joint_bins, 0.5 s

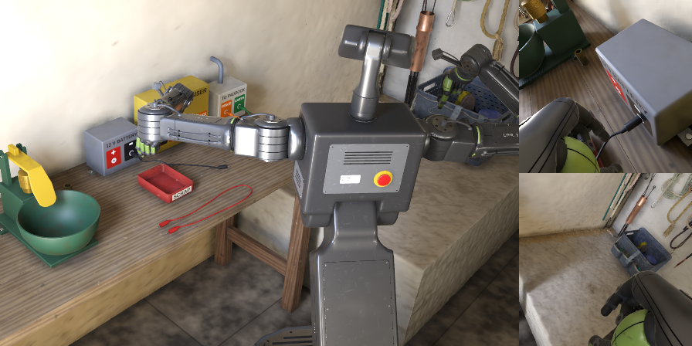R joints 108 96 -72 133 88 -89 58, 341 -361 322, 5 16 -99, 95 -31 0, 15, tips 15 26 124, 15 69 125, 6 43 74, -10 40 66, -21 39 60. L joints 77 66 -89 86 59 -96 150, 466 520 77, 27 1 -96, 54 -83 14, 18, tips 15 -25 124, 15 -71 125, 7 -44 71, -10 -40 66, -22 -39 59. Torso joints 392. Base. Camera -1332 508 1181, 82 -16 -55, -14 -99 8

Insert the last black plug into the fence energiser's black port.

128 128 128 128 128 128 128 38 128 128 128 128 128 128 128 128 128 128 128 128 128 128 128 140 146 113 188 104 153 74 41 128 127 128 128 128 128 128 128 130 128 128 128 128 128 128 127 128 128 128
